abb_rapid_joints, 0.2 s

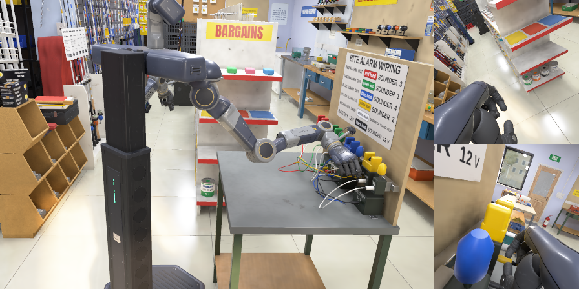R joints 47 50 -30 51 -40 -95 111, 431 -676 120, 2 -52 -85, -69 -62 36, 0, tips 14 36 105, 18 56 109, 7 45 63, -10 43 55, -22 42 51. L joints 73 33 -57 126 18 -103 50, 424 341 183, 18 -18 -97, -71 -71 0, 8, tips 17 -30 106, 18 -64 108, 6 -44 74, -10 -40 66, -21 -39 59. Torso joints 627. Base. Camera -848 -1063 661, 72 61 -33, 66 -75 5
T_ROB_R: MoveAbsJ [47.1,49.8,-30.0,50.8,-40.0,-95.1,110.9], vmax, fine, tool0;
T_ROB_R: g_MoveTo 0.0;
T_ROB_R: Set_thumb [14.1,36.1,105.3];
T_ROB_R: Set_index [18.4,56.2,108.7];
T_ROB_R: Set_middle [6.7,45.1,63.0];
T_ROB_R: Set_ring [-10.0,43.1,55.3];
T_ROB_R: Set_little [-21.9,42.1,50.9];
T_ROB_L: MoveAbsJ [73.2,33.2,-57.1,125.6,18.2,-102.6,49.9], vmax, fine, tool0;
T_ROB_L: g_MoveTo 8.4;
T_ROB_L: Set_thumb [17.5,-30.2,106.4];
T_ROB_L: Set_index [17.6,-63.8,107.7];
T_ROB_L: Set_middle [6.2,-43.5,73.9];
T_ROB_L: Set_ring [-9.9,-40.3,65.7];
T_ROB_L: Set_little [-21.1,-39.2,59.5];
Set_torso [626.8];
Set_base [0.0,0.0,0.0];

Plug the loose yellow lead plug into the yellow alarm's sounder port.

T_ROB_R: MoveAbsJ [47.6,49.0,-30.1,52.6,-40.3,-95.2,110.2], vmax, fine, tool0;
T_ROB_R: g_MoveTo 0.1;
T_ROB_R: Set_thumb [19.8,54.6,94.6];
T_ROB_R: Set_index [22.9,36.9,94.7];
T_ROB_R: Set_middle [6.7,45.1,62.4];
T_ROB_R: Set_ring [-10.1,43.2,55.0];
T_ROB_R: Set_little [-21.4,42.1,51.2];
T_ROB_L: Set_thumb [17.0,-30.5,106.4];
T_ROB_L: Set_index [17.3,-64.1,107.5];
T_ROB_L: Set_middle [6.2,-43.6,73.3];
T_ROB_L: Set_ring [-9.9,-40.4,65.7];
T_ROB_L: Set_little [-20.8,-39.3,59.2];
Set_base [0.2,-0.1,0.0];
